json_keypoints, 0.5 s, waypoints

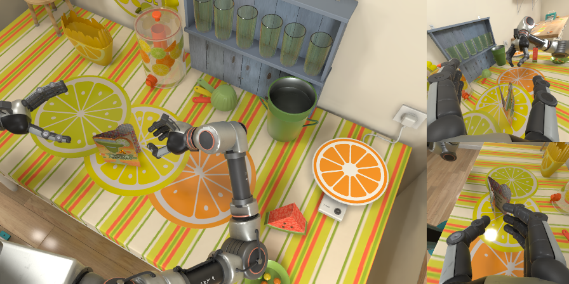R 538 -172 228, 14 81 -57, 99 -11 8, 23, tips 0 -23 145, 23 17 147, 0 17 147, -23 17 147. L 499 63 335, 44 -89 -10, -86 -39 -32, 126, tips 0 76 145, 23 -74 147, 0 -74 147, -23 -74 147. Base. Camera 16 -477 1174, 50 13 -86, 24 -97 0
{"right": {"points": [521.2, -269.3, 296.3, 517.0, -169.4, 226.5, 559.3, -174.4, 230.0], "thumb": [0.0, -23.0, 144.7], "index": [23.0, 17.5, 146.6], "middle": [0.0, 17.5, 146.6], "ring": [-23.0, 17.5, 146.6]}, "left": {"points": [447.0, 170.7, 347.0, 436.3, 35.2, 311.5, 562.5, 91.7, 358.8], "thumb": [0.0, 75.8, 144.9], "index": [23.0, -74.1, 146.5], "middle": [0.0, -74.1, 146.5], "ring": [-23.0, -74.1, 146.5]}, "base": [0.0, 0.0, 0.000]}

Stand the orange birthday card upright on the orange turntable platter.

{"right": {"points": [544.4, -232.0, 275.9, 527.6, -134.7, 205.2, 565.3, -134.1, 207.1], "thumb": [0.0, -17.8, 143.3], "index": [23.0, 15.0, 145.2], "middle": [0.0, 15.0, 145.2], "ring": [-23.0, 15.0, 145.2]}, "left": {"points": [446.7, 170.8, 347.0, 436.0, 35.3, 311.6, 562.2, 91.7, 359.0]}, "base": [0.1, 0.2, 0.000]}
